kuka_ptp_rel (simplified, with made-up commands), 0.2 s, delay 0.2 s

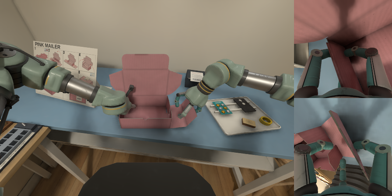R joints 93 49 -93 105 -100 80 1, 498 -164 44, 5 39 -92, -86 -46 -24, 55, tips 0 -35 136, 32 19 137, -30 17 136. L joints 107 25 -125 120 -157 81 -3, 560 119 17, 65 4 -76, 1 -100 -5, 3, tips 0 11 131, 5 -7 131, -6 -7 131. Torso joints 214. Base. Head 0 41. Camera 110 -1 478, 75 0 -66, 0 -100 0

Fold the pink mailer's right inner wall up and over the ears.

R: PTP_REL {A1 4.27, A2 -6.78, A3 -2.21, A4 1.49, A5 -6.25, A6 4.37, A7 7.94}
R: GRIP(53.9)
R: SET_index({index_x -0.9, index_y -0.4, index_z -0.4})
L: GRIP(4.8)
